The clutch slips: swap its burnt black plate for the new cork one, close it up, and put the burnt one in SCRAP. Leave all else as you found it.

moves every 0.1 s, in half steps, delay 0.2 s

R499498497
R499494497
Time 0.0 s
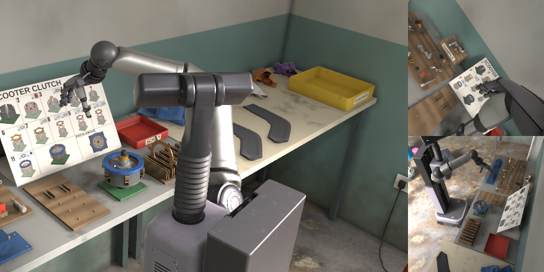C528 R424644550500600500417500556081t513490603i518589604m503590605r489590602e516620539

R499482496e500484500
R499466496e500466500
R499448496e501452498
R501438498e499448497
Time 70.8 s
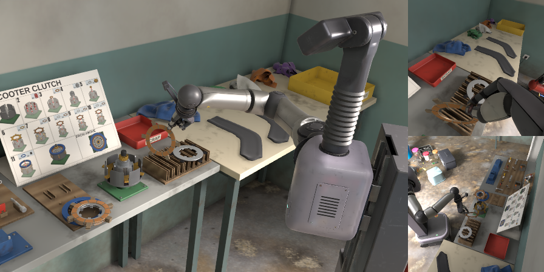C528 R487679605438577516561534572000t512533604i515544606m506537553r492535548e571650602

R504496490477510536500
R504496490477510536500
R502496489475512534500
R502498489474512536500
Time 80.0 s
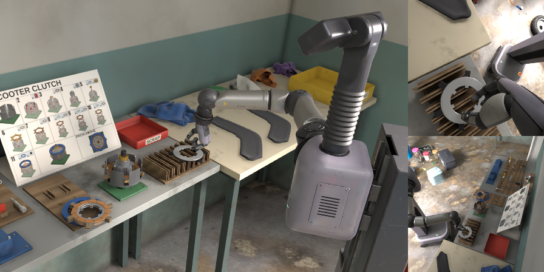C528 R505705627439571536561571464014t513521605i513557605m506537562r492534555e586649604

R445510550494494489500e413532485
R449510546495496490500
R459510538
R469510529
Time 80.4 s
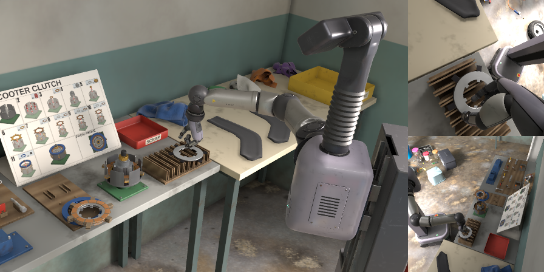C528 R498706634442575532565566463014t513521605i513557605m506537562r492534555e576653603

R477510523
R488510514
R497512503
R508508491
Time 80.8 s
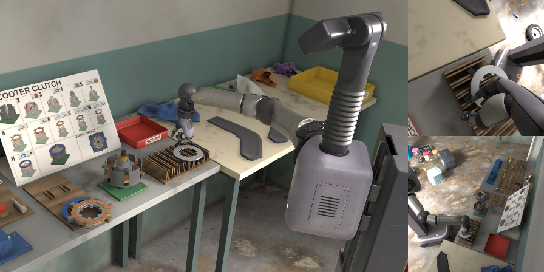C528 R491709640444577531567564463014t513521605i513557605m506537562r492534555e563655599

R517502480
R522498474
R527498473
R527498473
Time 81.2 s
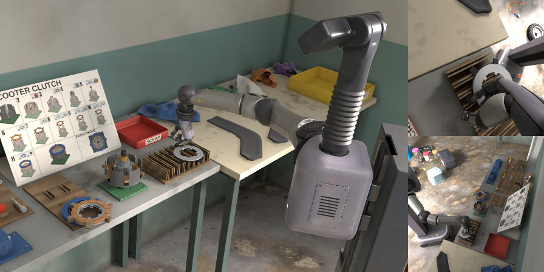C528 R492710639444576531567565463013t513521605i513557605m506537562r492534555e567655601

R524498473
R518500479
R513498485
R507492492i499503501
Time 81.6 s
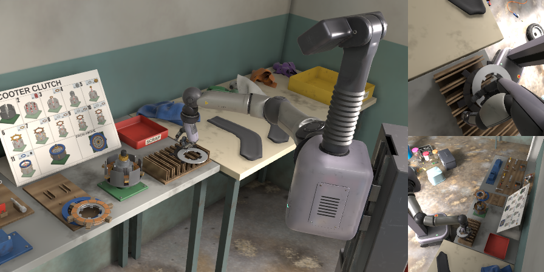C528 R497710634444576531567565463013t513521605i513556605m506537562r492534555e573654603

R504484493
R514480481500500503500
R530482465503502505500i500500499
R549484450505504507500i500499500
